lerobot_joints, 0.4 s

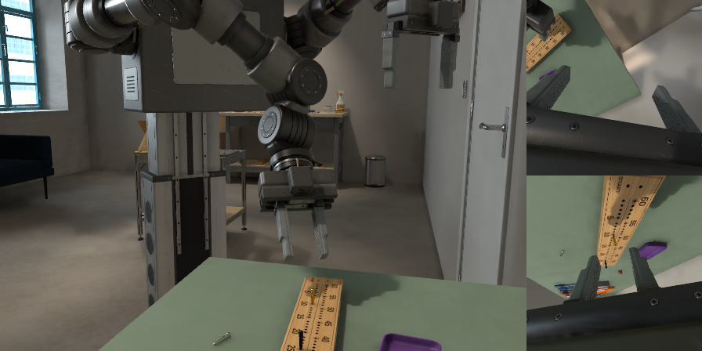R joints 96 -6 -130 87 -67 -29 -152, 621 -86 80, 61 -22 -76, 35 94 0, 39. L joints 117 8 -112 69 -84 31 147, 607 136 318, 0 0 -100, 0 100 0, 110. Torso joints 775. Camera 1161 -454 296, -86 48 -17, 49 87 0
{"right_j1.pos": 95.8, "right_j2.pos": -6.2, "right_j3.pos": -130.5, "right_j4.pos": 87.0, "right_j5.pos": -66.6, "right_j6.pos": -28.8, "right_j7.pos": -152.2, "right_grip.pos": 35, "left_j1.pos": 116.5, "left_j2.pos": 8.2, "left_j3.pos": -111.9, "left_j4.pos": 68.5, "left_j5.pos": -83.8, "left_j6.pos": 30.7, "left_j7.pos": 146.9, "left_grip.pos": 100, "t1.pos": 774.7}

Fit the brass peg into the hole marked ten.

{"right_j1.pos": 100.5, "right_j2.pos": -6.5, "right_j3.pos": -127.1, "right_j4.pos": 94.0, "right_j5.pos": -72.4, "right_j6.pos": -26.7, "right_j7.pos": -146.0, "right_grip.pos": 35, "left_j1.pos": 116.5, "left_j2.pos": 8.2, "left_j3.pos": -111.9, "left_j4.pos": 68.4, "left_j5.pos": -83.8, "left_j6.pos": 30.8, "left_j7.pos": 146.9, "left_grip.pos": 100, "t1.pos": 774.6}
